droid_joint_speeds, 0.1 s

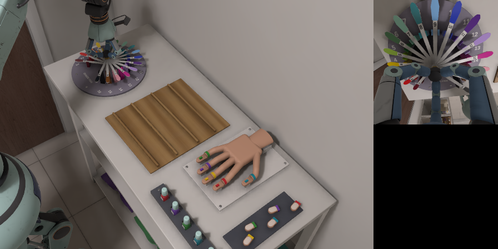R joints -32 44 85 -5 45 163, 474 309 873, 0 0 -100, -62 -79 -1, 23, tips 0 -20 132, 16 9 132, -16 10 132. Torso joints 281. Base. Camera 70 -758 1829, 37 52 -77, 82 -57 0

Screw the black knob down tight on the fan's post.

[0.00, 0.00, 0.00, 0.00, 0.00, 0.00, 0.94, 0.000, -0.022, 0.012, 0.013, 0.009, 0.008, -0.019, 0.011, 0.015, 0.000, 0.000, 0.000, 0.00]
